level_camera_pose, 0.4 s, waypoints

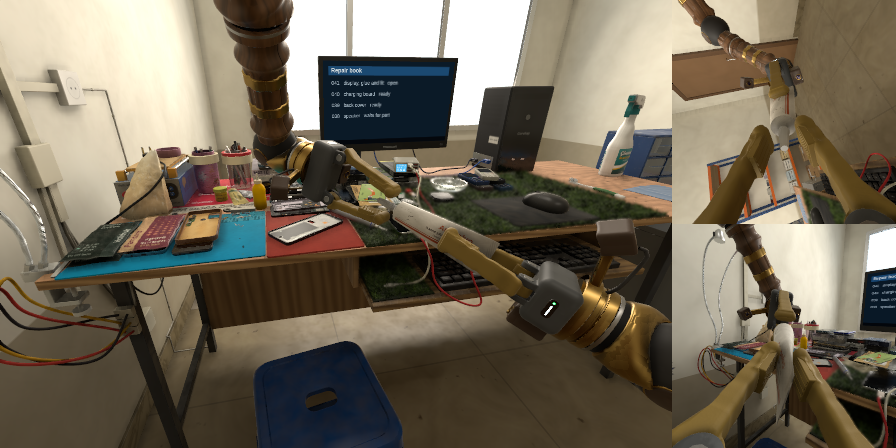R 141 160 314, -73 -27 62, 58 22 78, 10. L 62 132 379, 78 28 -56, -30 95 6, 24. Camera 1032, 0 40 92, 100 1 0
R535540328427473562558522578010 L516533345578528444470595506024

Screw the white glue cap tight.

R535540328427472562558522578008 L515533345574527438476596513008
